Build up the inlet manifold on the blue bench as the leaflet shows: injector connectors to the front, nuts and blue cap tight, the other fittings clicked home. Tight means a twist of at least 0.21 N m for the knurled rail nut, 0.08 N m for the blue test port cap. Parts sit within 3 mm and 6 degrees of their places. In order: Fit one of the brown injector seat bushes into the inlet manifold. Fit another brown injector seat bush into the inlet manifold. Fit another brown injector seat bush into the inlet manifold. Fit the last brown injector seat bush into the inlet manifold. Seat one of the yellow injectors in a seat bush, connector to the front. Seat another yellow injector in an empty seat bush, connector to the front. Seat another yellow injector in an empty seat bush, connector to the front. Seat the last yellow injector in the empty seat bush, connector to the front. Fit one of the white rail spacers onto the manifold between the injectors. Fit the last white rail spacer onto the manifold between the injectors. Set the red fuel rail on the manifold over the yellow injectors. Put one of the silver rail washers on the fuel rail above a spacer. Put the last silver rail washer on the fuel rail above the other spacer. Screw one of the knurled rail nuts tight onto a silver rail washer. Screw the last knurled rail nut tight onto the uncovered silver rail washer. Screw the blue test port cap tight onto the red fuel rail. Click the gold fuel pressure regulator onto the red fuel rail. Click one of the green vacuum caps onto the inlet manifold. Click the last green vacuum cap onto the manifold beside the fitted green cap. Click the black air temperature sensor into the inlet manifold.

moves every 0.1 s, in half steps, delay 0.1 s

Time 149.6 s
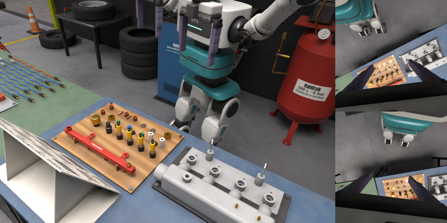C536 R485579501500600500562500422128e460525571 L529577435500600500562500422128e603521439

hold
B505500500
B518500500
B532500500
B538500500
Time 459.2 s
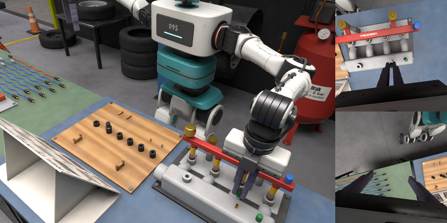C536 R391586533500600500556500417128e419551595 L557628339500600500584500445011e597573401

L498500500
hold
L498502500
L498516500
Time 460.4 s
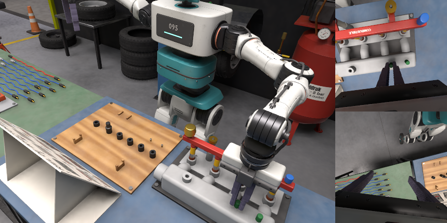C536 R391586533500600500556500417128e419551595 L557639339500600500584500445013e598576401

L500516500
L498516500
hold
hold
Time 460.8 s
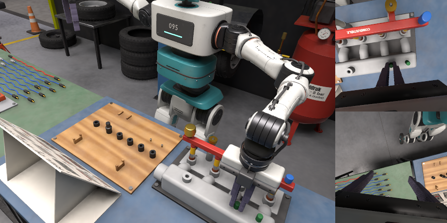C536 R391586533500600499556499417128e419551595 L557640339500600499584500445014e598576401

L498510500
L498504500
L498500500
L498494500
hold
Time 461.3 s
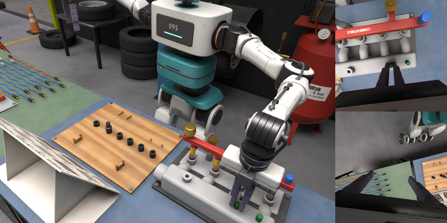C536 R391586533500600500556500417128e419551595 L557640339500600500584500445014e598576401

hold
hold
L498494500500500500512
hold
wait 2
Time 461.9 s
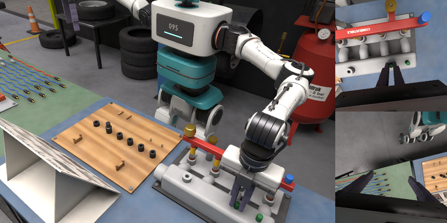C536 R391586533500600500556500417128e419551595 L556639339500600500583500445024e598576401

hold
hold
hold
hold
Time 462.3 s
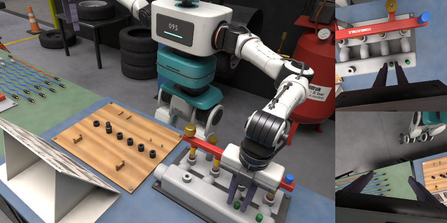C536 R391586533500600500556500417128e419551595 L556639339500600500584500445026e598576401

hold
L500478500
L495458505
L468462526
L440482550500500500506
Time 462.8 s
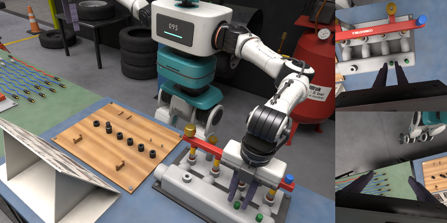C536 R391586533500600500556500417128e419551595 L553632341500600500584500445026e598574401

L423496564
L420502569e491498496
L418504571e482498493
L418502571e476502490
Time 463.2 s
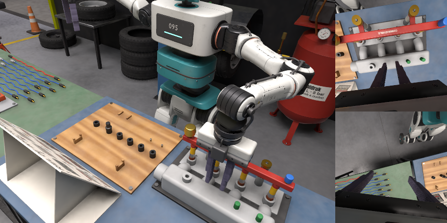C536 R391586533500600500556500417128e419551595 L538632354501600499584499445032e596574401

L418504569e468502490
L418504569e461500489
L418504569e455502490
L420504569e453502491
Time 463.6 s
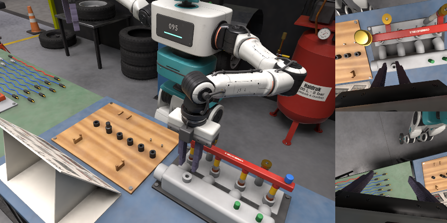C536 R391586533500600500556500417128e419551595 L520633369501600499584499445032e587575398

L420504569
L418502569
L418504569
L418504571
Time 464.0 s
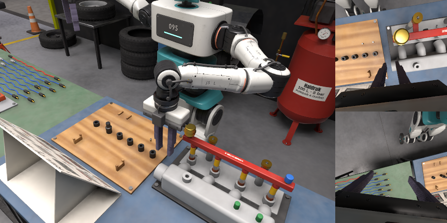C536 R391586533500600500556500417128e419551595 L500634386501600500584499445032e573575397

L420504570e429496502
L420504569
L417502567
L418502569
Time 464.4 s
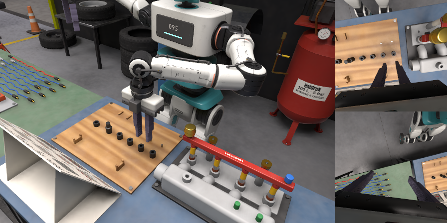C536 R391586533500600500556500417128e419551595 L484635400501600500584499445032e556575398

L420504569
L420504569
L420504569e421494534
L420504569
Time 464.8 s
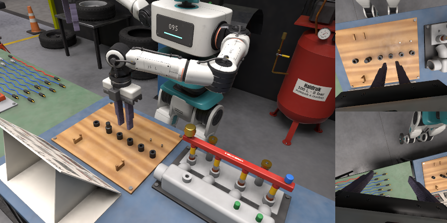C536 R391586533500600500556500417128e419551595 L464635417501600500584499445032e537575405

L421508566
L430516560
L454528537
L479534516
